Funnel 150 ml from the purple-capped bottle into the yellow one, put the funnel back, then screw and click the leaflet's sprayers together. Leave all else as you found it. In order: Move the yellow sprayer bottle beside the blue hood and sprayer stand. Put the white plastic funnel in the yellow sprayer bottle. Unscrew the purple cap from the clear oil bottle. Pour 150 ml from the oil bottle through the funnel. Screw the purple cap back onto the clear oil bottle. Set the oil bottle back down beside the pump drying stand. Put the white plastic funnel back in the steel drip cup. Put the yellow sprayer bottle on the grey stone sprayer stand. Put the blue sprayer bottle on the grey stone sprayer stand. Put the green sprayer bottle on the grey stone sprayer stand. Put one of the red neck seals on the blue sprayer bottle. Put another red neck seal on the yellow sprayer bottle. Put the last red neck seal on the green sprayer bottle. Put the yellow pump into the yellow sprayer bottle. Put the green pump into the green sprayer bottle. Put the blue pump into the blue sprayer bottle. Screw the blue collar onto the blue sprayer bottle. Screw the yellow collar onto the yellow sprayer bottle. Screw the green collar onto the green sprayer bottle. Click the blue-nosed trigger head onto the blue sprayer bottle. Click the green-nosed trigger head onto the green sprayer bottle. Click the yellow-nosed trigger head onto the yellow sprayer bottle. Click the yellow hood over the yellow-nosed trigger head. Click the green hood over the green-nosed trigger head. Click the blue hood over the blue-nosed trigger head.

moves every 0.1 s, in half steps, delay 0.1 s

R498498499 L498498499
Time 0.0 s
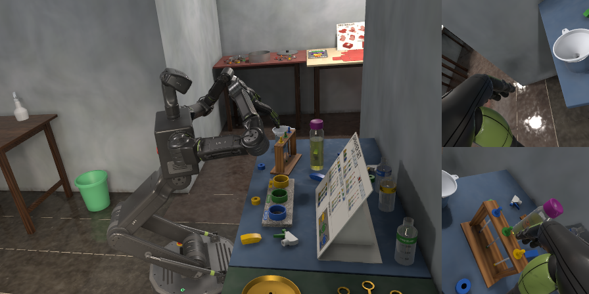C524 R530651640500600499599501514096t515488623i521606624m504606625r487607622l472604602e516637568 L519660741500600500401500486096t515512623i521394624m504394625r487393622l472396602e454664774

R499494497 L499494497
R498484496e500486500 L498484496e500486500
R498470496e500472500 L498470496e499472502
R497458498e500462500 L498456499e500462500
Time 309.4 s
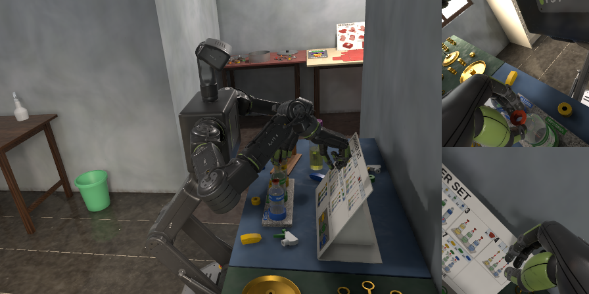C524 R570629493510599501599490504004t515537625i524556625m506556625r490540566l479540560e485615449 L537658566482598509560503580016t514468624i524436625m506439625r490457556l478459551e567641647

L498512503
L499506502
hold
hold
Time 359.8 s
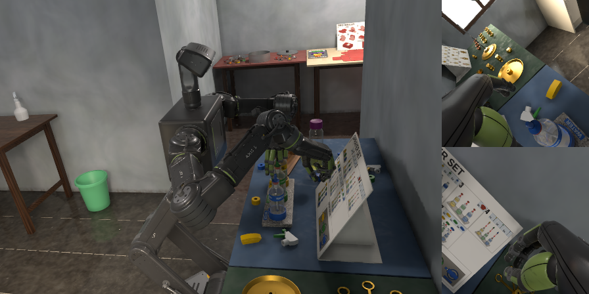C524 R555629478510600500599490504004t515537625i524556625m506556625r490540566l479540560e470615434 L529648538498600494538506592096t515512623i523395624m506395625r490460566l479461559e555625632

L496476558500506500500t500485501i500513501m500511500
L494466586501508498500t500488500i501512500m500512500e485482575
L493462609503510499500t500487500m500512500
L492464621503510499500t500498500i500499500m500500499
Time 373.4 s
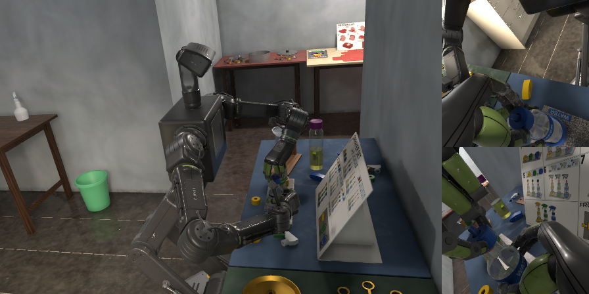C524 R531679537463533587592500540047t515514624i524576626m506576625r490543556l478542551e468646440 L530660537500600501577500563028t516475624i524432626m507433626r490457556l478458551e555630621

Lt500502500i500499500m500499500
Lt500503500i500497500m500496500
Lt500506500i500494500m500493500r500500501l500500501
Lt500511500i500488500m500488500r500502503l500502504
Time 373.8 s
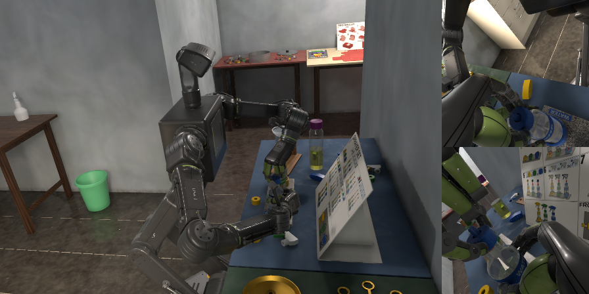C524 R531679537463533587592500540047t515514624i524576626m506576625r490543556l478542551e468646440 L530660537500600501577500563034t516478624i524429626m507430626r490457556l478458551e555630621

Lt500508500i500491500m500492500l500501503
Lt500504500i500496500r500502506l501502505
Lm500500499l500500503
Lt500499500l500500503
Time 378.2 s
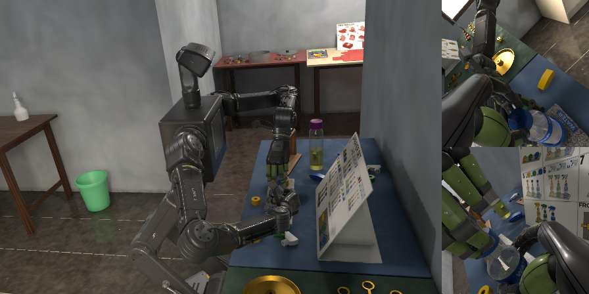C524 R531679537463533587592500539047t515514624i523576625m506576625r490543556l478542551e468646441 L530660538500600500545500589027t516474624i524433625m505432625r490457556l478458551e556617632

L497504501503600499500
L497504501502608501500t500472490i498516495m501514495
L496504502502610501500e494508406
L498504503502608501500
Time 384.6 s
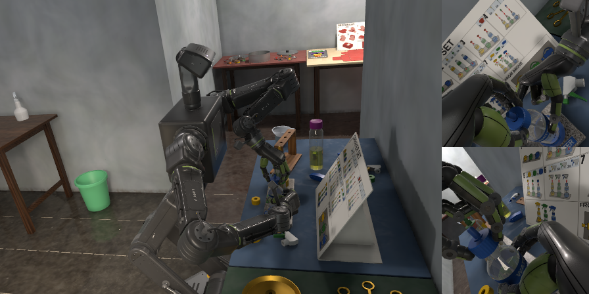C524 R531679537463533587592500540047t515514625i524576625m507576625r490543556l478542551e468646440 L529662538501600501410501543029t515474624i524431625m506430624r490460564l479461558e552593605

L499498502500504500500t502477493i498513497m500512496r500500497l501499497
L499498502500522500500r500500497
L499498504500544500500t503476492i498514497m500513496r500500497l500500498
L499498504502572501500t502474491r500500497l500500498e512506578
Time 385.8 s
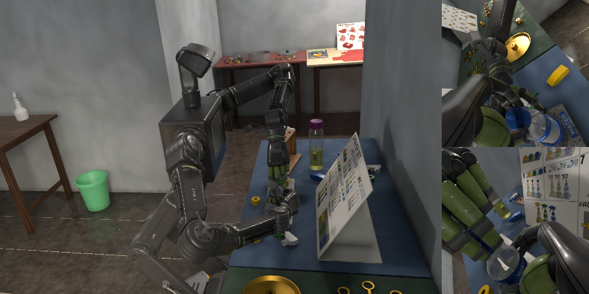C524 R531679537463533587592500539047t515514625i524576625m506576625r490543556l478542551e468646440 L529662538501600501517498598027t516474624i524432625m506431624r490459557l478459551e553593631

L499502502500574500500e520612489
L499502502502582501500e513596463
L499502502503594499500
L497504501503604499500
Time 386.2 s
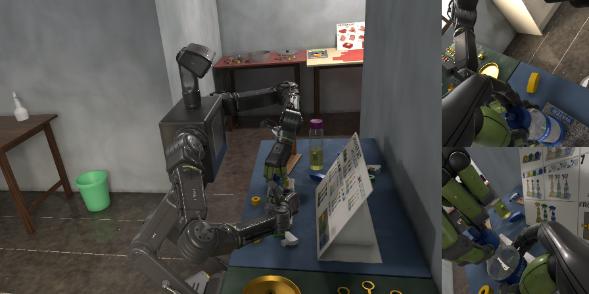C524 R531679537463533587592500539047t515514625i524576625m506576625r490543556l478542551e468646440 L530662538501600501568499573027t516474624i524432625m506432624r490458556l478459551e557612628

L497504501503608499500
L496502502503608499500e492506402
L498504503504608501500e485486398
L498504503503610499500e480480399
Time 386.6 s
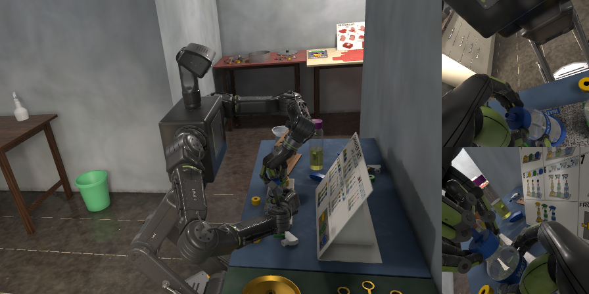C524 R530679537463533587592500540047t515514625i524575625m507576625r490543556l478542551e468646440 L530662538501600500600499503027t516474624i524432625m506432624r490458556l478459551e556618611

L497502501503608499500e473468409
L497502501504600498500
L496502502504580498500
L498502503501554498500e485492465
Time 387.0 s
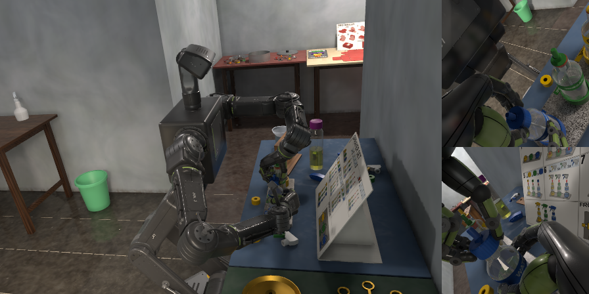C524 R530679537463533587592500540047t515514625i524575625m507576625r490543556l478542551e468647440 L529662537500600501575501434027t516474624i524432625m506432624r490458556l478459551e552612592

L499502504501526498500
hold
hold
hold
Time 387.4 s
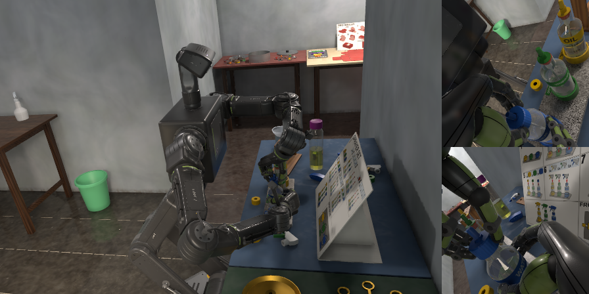C524 R530679537463533587592500540047t515514625i524575625m507576625r490543556l478542551e468646441 L530662538500600501563501422027t516474624i524432625m506432624r490458556l478459551e550611588

L499498502500500500500
Lt501468488r500499500
hold
hold
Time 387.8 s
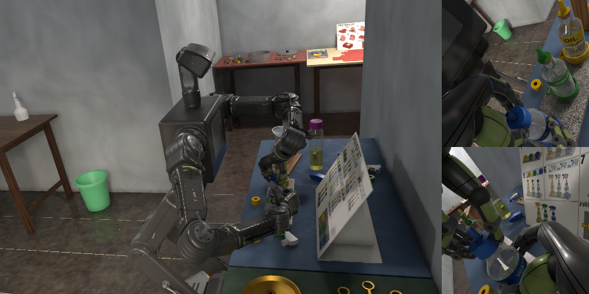C524 R530679537463533587592500539047t515514625i524575625m507576625r490543556l478542551e468646440 L530662538499600501563501422027t516474624i524432625m506432624r490457556l478459551e550611588

L498498503500500500500
hold
hold
hold
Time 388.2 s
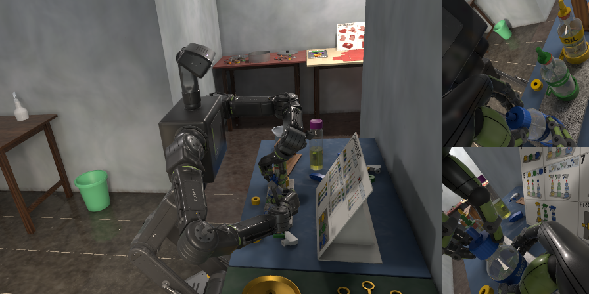C524 R530679537463533587592500539047t515514625i524575625m507576625r490543556l478542551e468646440 L530662538499600501563501422027t515474624i524432625m506431625r490457556l478459551e550611588

Lt501474491i497513496m500511496
Lt500490498i499505499m500504499
Lt500501500i500499500m500499500
Lt500503500i501497500m500497500
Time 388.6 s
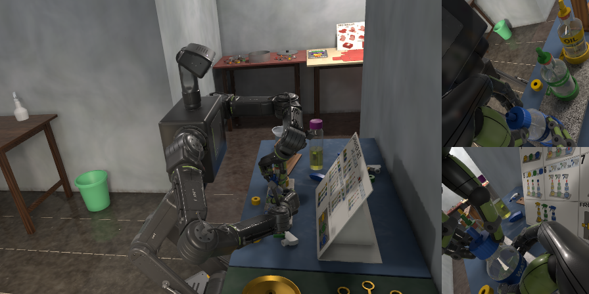C524 R530679537463533587592500539047t515514625i524575625m507576625r490543556l478542551e468646440 L530662538499600501563501422029t515475624i524432625m506431625r490457556l478459551e550611588

Lt500504500i500495500m500495500
Lt500511500i500489500m500488500r500502504l501502502
Li500491500m500492500r500501504l500502505
L499498502t500506500i500495500r500503504l500502505
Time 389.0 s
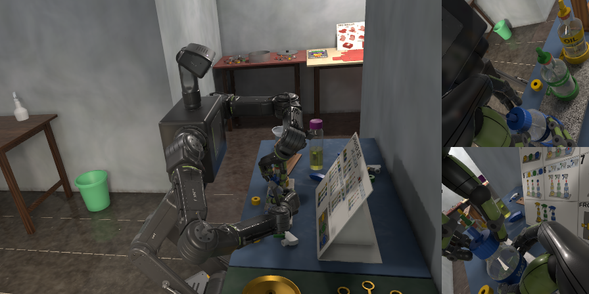C524 R531679537463533587592500539047t515514625i524575625m507576625r490543556l478542551e468646440 L530662538499600501563501422045t515483624i524423625m506422625r490458558l479460552e550611588

Lr500501505
Li499500500r500501505
L498498503500498500500t500499500r500499503l501500502
L496498502499482497500r500500502
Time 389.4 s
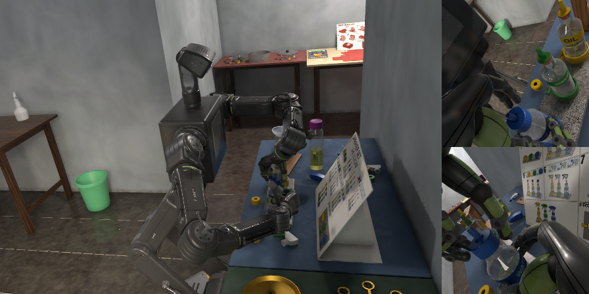C524 R531679537463533587592500540047t515514625i524575625m507576625r490543556l478542551e468646440 L530662538499600501563501422051t515486624i524421625m506420625r490460564l478461556e550611588

L496500502499458497500
L498500503498428499500r500500501l500500502e518502544
L501498503497406498500
L501496503498396499500e524500585
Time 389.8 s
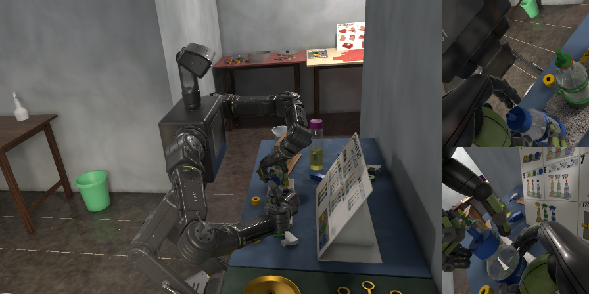C524 R530679537463533587592500540047t515514625i524575625m507576625r490543556l478542551e468646440 L529662537501600501588500453051t515486624i523420625m506420625r490460566l479461559e552612593

L499496504497394501500
L499496504497394501500e516494601
L498498503497392501500
L499498502496392499500e502472593
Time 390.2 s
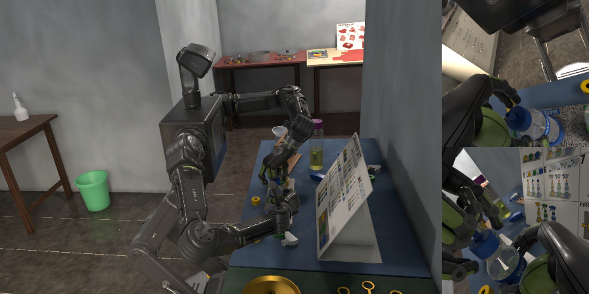C524 R531679537463533587592500540047t515514625i524575625m507576625r490543556l478542551e468646440 L530662538501600502595499530050t515486624i523420625m506420625r490460566l479461560e556611612

L499496502496394499500
L498496503496408499500e488434557
L498498503497424501500e481416531
L498498503497430501500
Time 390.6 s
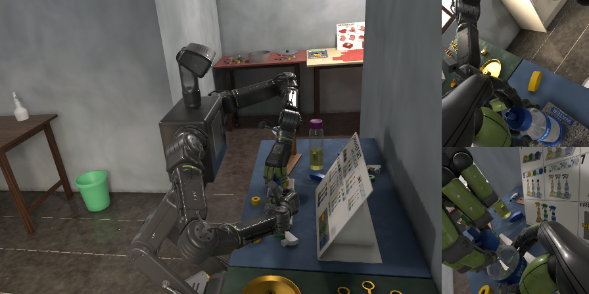C524 R531679537463533587592500539047t515514625i524575625m507576625r490543556l478542551e468646440 L530662538501600501551499586050t515486624i523420625m506420625r490460566l479461560e555602629

L496498502498436499500
L496496502498444499500
L495496504499446502500e484458489
L495498504499446502500e504508498
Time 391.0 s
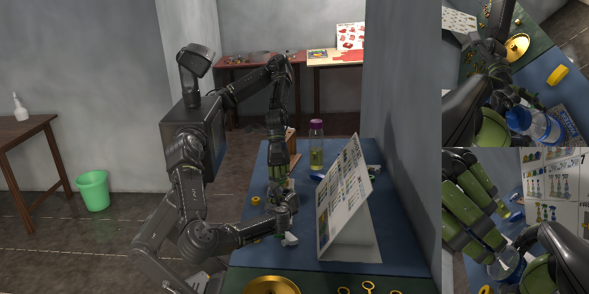C524 R530679537463533587592500540047t515514625i524575625m507576625r490543556l478542551e468646440 L529662538501600501508499600050t515486624i523420625m506420625r490460566l479461560e550583628

Rt503526495m499489498 L498500503500434500500e524556497
L500498500498418499500e529570479
L501496498498408499500
L498496499498400499500
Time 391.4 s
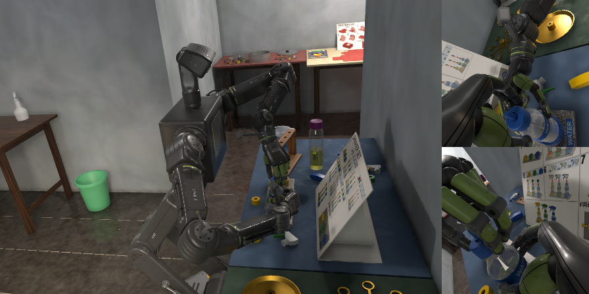C524 R531679537463533587592500540047t516514625i524576625m506576625r490543556l478542551e468646440 L529662538500600501456499590050t515486624i523420625m506420625r490460566l479461560e553591626

L496498499498404499500
L496498499498424499500
Rt502525495 L498500503501450498500e489492442
L499500504501476498500
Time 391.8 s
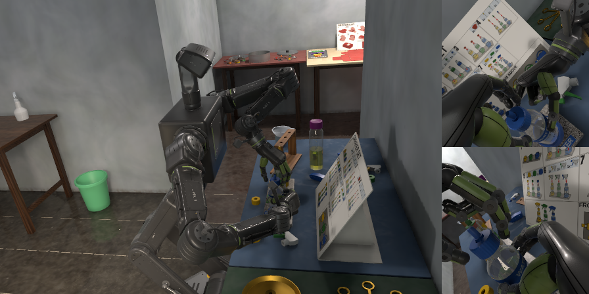C524 R530679537463533587592500540047t515514625i524576625m506576626r490543556l478542551e468646440 L529662538500600500412501548050t515486624i523420625m506420625r490460566l479461560e553592609

Rt502524496 L499498504
hold
Rt502523496
Rm500490498 Lt500489500i500510500m500510500
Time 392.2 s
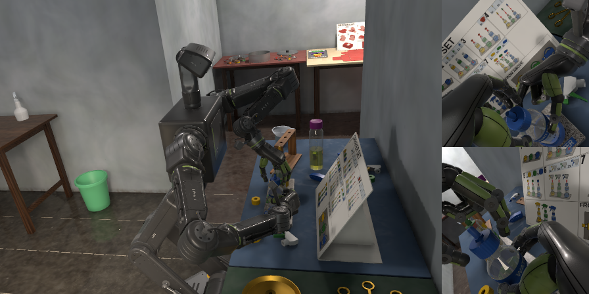C524 R531679537463533587592500540047t515514625i524576625m506576626r490543556l478542551e468646441 L529662538501600500409501542050t515486624i523420625m506420625r490460566l479461560e552591606

L499498502t500488500i500512500m500511500
L501498503t500489500i500512500m500511500
Lt500498500i500501500m500501500
Lt501487496i499505498m500504498r500500498l500499498
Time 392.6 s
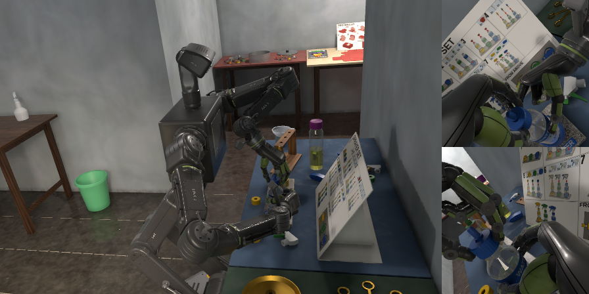C524 R530679537463533587592500540047t515514625i524576625m506576626r490543556l478542551e468646440 L530662538501600500409501542031t515476625i524431626m506430625r490460566l479461560e552591606

Lt502474491i498511496m500510496r500500497l501500497
Lt503468488i498516495m500514494l501500497
L499498502t503471489r500500497l501499497
Lt503469488i498518495m500517494r500500497l501500498
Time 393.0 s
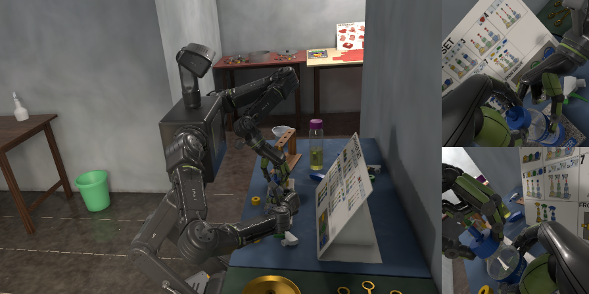C524 R531679537463533587592500539047t516514625i524576625m506576626r490543556l478542551e468646440 L530662538501600500409501542027t515473623i523431625m506431624r490460563l479461557e552591606

Ll500500498
L499498502500508500500r500500497l500500498
L499498502500528500500m499516494l500500498
L499498504502554501500
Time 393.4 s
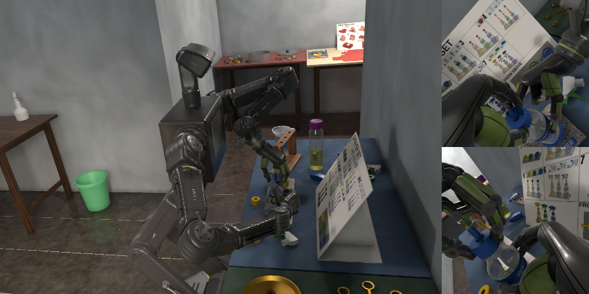C524 R531679537463533587592500539047t516514625i524576625m506576626r490543556l478542551e468646440 L530662538501600501412501547027t516474624i524432625m507431624r491460560l479460554e552591606

L499500504502580501500m499515494r499499498l500499498
L499500504500594500500e506508594
L499500504500596500500
L499500504500592500500r500499499l500499499e490486556
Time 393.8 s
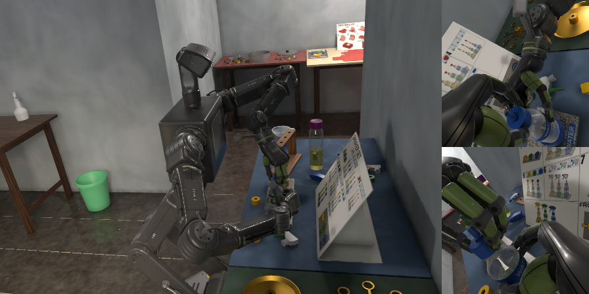C524 R531679537463533587592500539047t516514625i524576625m506576626r490543556l478542551e468646440 L530663538501600501453499588027t516474624i524432625m505432624r490459557l479459552e554593622

L501500503500578500500
L502500501500566500500
L502500501500562500500r500499499
L502500501499564502500e516564511
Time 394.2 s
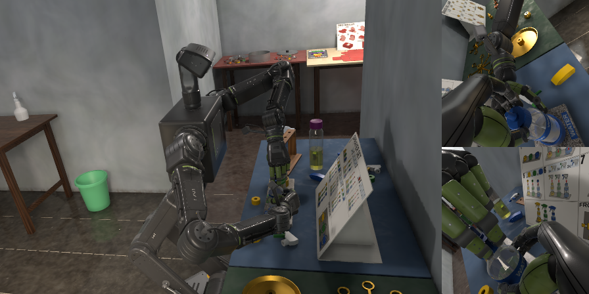C524 R531679537463533587592500539047t516514625i524576625m506576626r490543556l478542551e468646440 L530662538501600501508499600027t516474624i524432625m505432624r490458557l478459551e552590631

L501502503499566502500e523606506
L499502504502568501500e519614486
L498502503503580499500
L499504502503594499500
